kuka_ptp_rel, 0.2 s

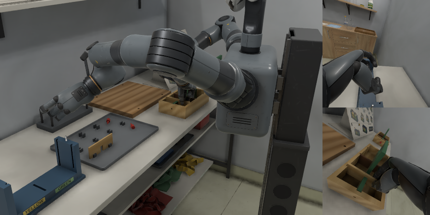R joints 69 93 -87 132 -114 104 -16, 344 -349 65, 9 -9 -99, -27 -96 7, 0, tips 17 37 123, 24 54 125, 6 54 125, -14 43 57. L joints 128 85 -124 115 -125 74 -18, 605 323 273, 76 -6 -64, -7 -100 1, 18, tips 17 -22 108, 26 -70 109, 6 -44 75, -13 -40 67. Torso joints 601. Base. Camera 14 1125 708, 26 -87 -41, -96 -29 1

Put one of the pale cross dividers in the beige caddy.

R: PTP_REL {A1 -0.52, A2 -0.55, A3 -0.30, A4 -0.45, A5 -0.58, A6 -0.42, A7 0.30}
L: GRIP(18.2)
